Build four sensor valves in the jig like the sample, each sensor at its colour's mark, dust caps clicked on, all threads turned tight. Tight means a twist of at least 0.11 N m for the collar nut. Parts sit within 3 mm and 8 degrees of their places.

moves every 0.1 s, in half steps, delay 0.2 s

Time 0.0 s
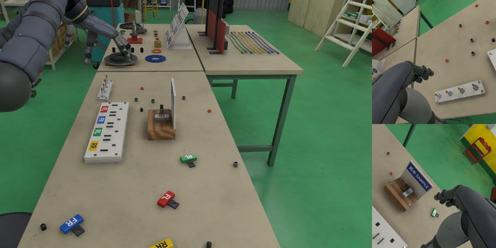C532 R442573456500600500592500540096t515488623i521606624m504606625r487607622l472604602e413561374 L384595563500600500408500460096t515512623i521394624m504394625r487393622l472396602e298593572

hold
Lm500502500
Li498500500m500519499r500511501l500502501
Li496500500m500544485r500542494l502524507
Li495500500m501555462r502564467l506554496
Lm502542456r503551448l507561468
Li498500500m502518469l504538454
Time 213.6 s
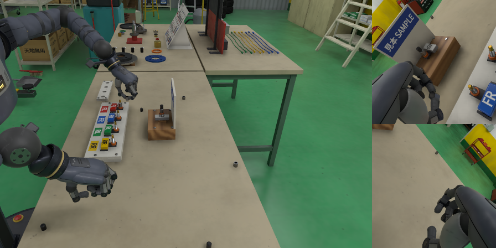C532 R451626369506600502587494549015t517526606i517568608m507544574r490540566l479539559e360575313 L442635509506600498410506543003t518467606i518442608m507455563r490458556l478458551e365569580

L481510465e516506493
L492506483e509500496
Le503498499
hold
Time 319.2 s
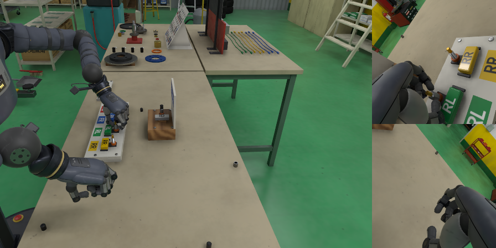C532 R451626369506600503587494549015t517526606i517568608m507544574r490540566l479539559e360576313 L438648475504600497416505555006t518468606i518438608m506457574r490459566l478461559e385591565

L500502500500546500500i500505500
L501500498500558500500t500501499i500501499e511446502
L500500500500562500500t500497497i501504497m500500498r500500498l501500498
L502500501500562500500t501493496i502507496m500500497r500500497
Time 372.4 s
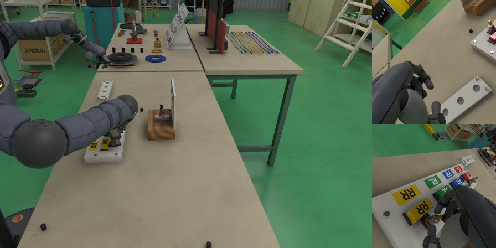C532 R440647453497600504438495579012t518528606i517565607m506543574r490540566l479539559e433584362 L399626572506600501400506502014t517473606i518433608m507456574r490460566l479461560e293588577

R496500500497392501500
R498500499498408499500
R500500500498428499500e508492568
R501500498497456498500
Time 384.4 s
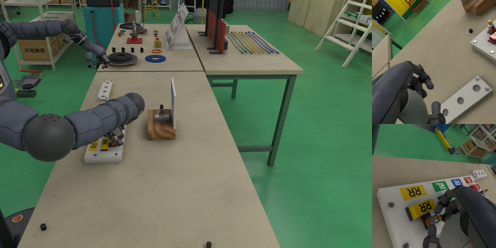C532 R440648453496600504423494564011t518528606i517566608m506544574r490540566l479539560e434583365 L399626572505600501400505502014t517473606i518433608m507456574r490460566l479461560e293587577

R497500501498398499500
R498498499498416499500
R499500497498440499500
R499500497498470499500
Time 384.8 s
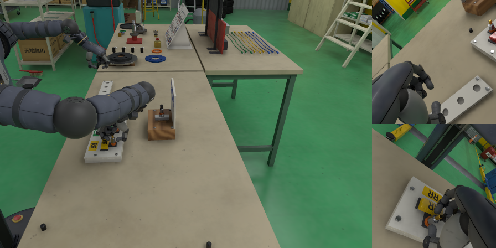C532 R439648454494600500400494493011t518528606i517566608m506544574r490540566l479539560e440584386 L399627572505600500400505502014t517473606i518433608m507456574r490460566l479461560e293588577

hold
R501500498
Re501494503
hold
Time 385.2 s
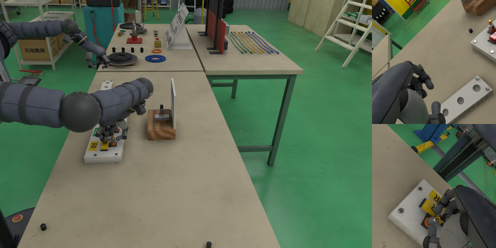C532 R439647453494600498404494473011t518528606i517566608m506544574r490540566l479539560e440584393 L399626572505600500400505502014t517473606i518433608m507456574r490460566l479461560e293587577

hold
Rt500505500i501495500
hold
Ri501495500
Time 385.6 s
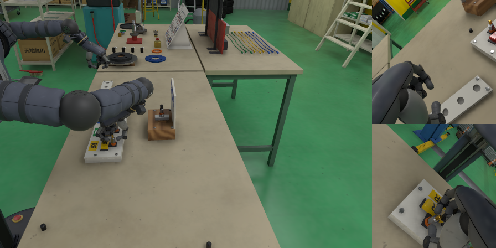C532 R439647453494600498404494473011t518528606i517566608m506544574r490540566l479539560e440583393 L399627572505600500400505502014t517473606i518433608m507456574r490460566l479461560e293587577

R500500500501504498500i500495500
R500502500499524497500t500501500i500495500
R500502500500550500500t500497500i500499500
R500502500500578500500t500501498i500498498m500500499r500500499l500500499e494504433
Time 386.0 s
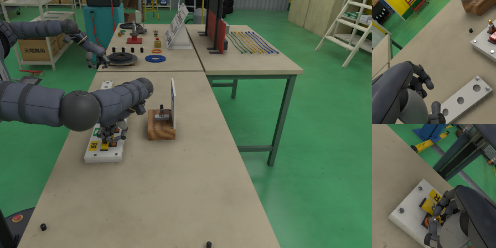C532 R439648453495600499403495476004t518533607i518560608m506544574r490540566l479539560e440583393 L399627572505600500400505502014t517473606i518433608m507456574r490460566l479461560e293587577

R503500499501598498500t501506496i501495496m500500497r500500497l500500497
R504498498503608499500t501509496i501493496l501500497e479498396
R504498498503610499500t501507497m500500497r500500497
R502498497503610499500t501508497i502491496m500500497r500500497l501501498e466488399
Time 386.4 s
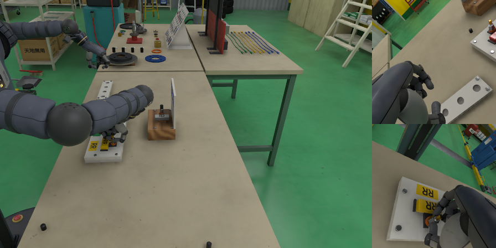C532 R440648453496600501407496536003t518533605i518559607m506544572r490540564l478540558e439584380 L399627572506600500400505502014t517473606i518433608m507456574r490460566l479461560e293588577

R501500498503606499500m500500497l501500498
R501498498503590499500i502490496m500500497r500500497l500500498e473464437
R501500498502572501500m500500497r500500497l500500498e483454459
R501500498500562500500
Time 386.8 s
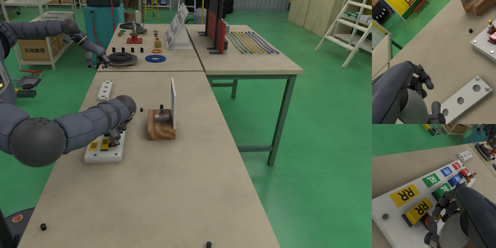C532 R440648453498600504459495591003t518533606i519559608m506544569r490540561l479540555e432582359 L399626572505600500400505502014t517473606i518433608m507456574r490460566l479461560e293587577

R499500497501558498500t500509496i501491495m500500497r500501497l500501498
R497500498501556498500e488498481 Le500502500
R497500498500556500500m500500497l500501498e484538476
R498500499500558500500e483562478
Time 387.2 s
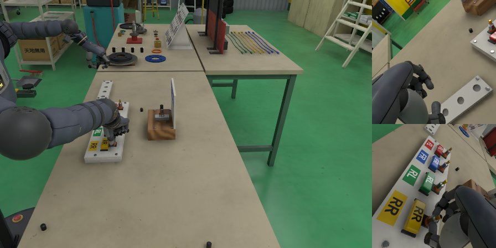C532 R441648453501600505503495600003t518533606i518559608m506544565r490540558l479541553e429573354 L399627572505600500400505502014t517473606i518433608m507456574r490460566l479461560e293587577

R498502499500566500500m500501498r500501499l500501499e482582487
R499502497500582500500e485594505
R499502497500598500500
R501500498499606497500r499502500
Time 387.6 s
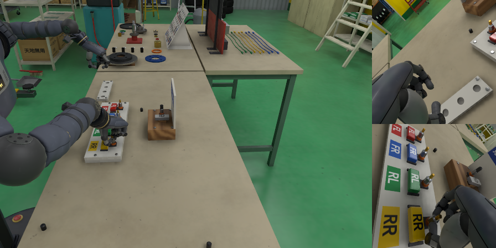C532 R440648453503600504547495588003t518533606i518559608m506545563r490541556l478542551e426585349 L399627572505600500400505502014t517473606i518433608m507456574r490460566l479461560e293587577

R500500500499602497500
R497500501499586497500e529538583
R498500499498560499500
R500500500498530499500
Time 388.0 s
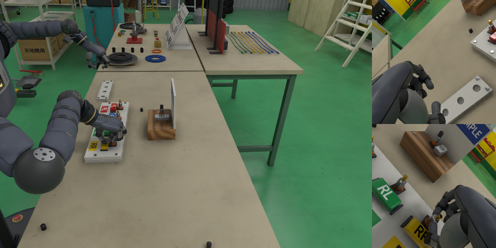C532 R440648452506600503594494534003t518533606i518559608m506545562r490543556l478542551e428600360 L399627572505600500400505502014t517473606i518433608m507456574r490460566l479461560e293587577

R498500499497510501500
hold
R500500500
hold
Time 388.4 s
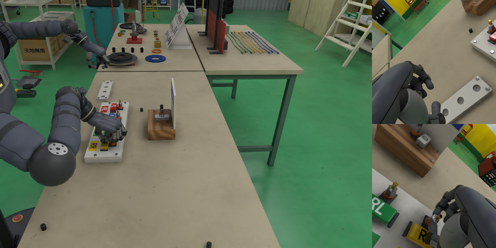C532 R440648452506600501599494515003t518533606i518559608m506545562r490543556l478542551e430603369 L399626572505600500400505502014t517473606i518433608m507456574r490460566l479461560e293587577

Rt500504498i501495497
R500500500500498500500t501500500i500499500
R500500500500486500500t500498500i500502500e500486484
R500500500500464500500t500497500i500503500
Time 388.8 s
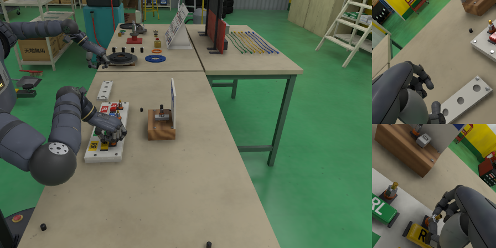C532 R440648452506600501599494515003t518533606i518559608m506545562r490543556l478542551e431603369 L399627572505600500400505502014t517473606i518433608m507456574r490460566l479461560e293587577

R500500500500438500500t500495501i500504499
R503500499499412502500t499495501i499506500m500499503r500499502l500499501
R501500498499402502500t500498500i499504500m500498507r500498506l500500503e475442422
R500498500502404501500m500499509r500499504l500499503e483434443
